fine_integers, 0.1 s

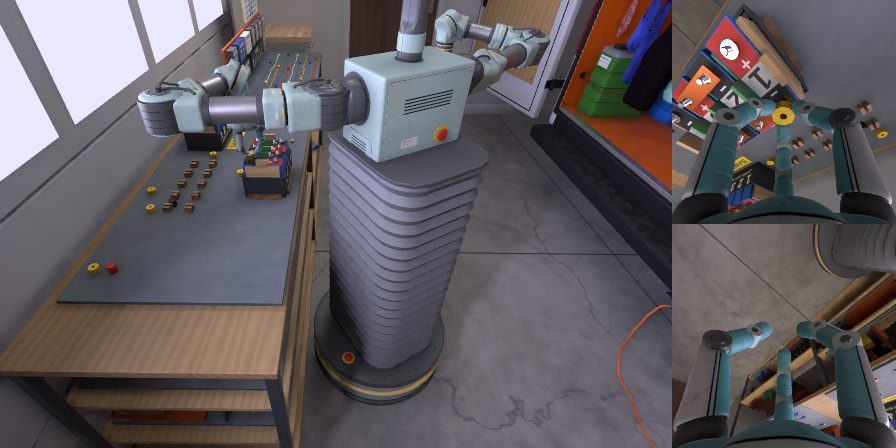R 328 -421 232, 0 0 -100, 33 94 0, 34, tips 0 -25 146, 22 12 147, -22 12 147. L 348 341 164, 0 0 -100, -77 64 0, 23, tips 0 19 147, 17 -10 147, -17 -10 147. Base. Camera -691 615 729, 67 -39 -64, -50 -87 1
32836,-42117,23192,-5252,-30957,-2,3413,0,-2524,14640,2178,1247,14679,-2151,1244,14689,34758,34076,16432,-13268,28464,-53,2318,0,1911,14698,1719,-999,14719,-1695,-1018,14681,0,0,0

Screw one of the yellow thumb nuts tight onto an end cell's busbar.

32834,-42117,23189,-5250,-30957,2,3458,0,-2495,14640,2223,1308,14681,-2222,1289,14697,34760,34074,16413,-13250,28474,-51,673,0,1233,14383,789,-482,14257,-790,-496,14220,-1,3,-1
